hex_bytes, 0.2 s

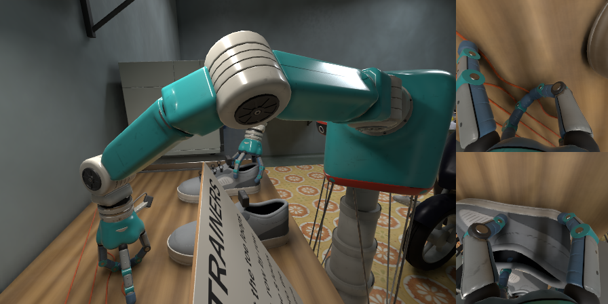R 47 310 697, -25 92 -31, 81 3 -59, 91, tips 0 -57 123, 59 0 124, 0 48 123, -54 0 123. L -218 363 366, 0 100 -1, 89 1 46, 0, tips 0 4 112, 94 0 110, 0 -5 112, -91 0 113. Base. Camera 364, -1 30 95, 100 3 0

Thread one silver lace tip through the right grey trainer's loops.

8008008008008008006488008008008008008008008008008008008008007FC791800800800FFF8008008007EB80081280080080081F800816800800800
